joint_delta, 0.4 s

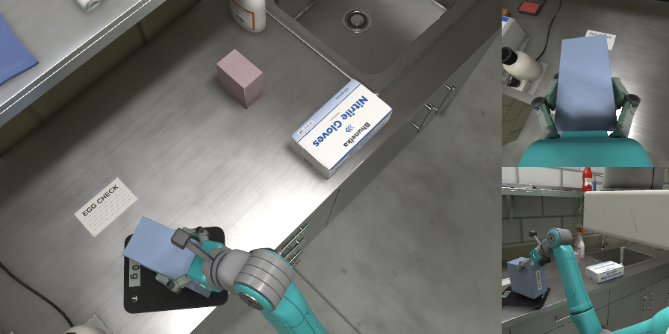R joints 1 37 109 18 -97 -10, 1024 62 1078, 71 30 -64, 35 -93 -5, 82. Camera 766 69 1985, 29 -23 -93, -70 -72 -4

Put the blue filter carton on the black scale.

R511464508531555506491
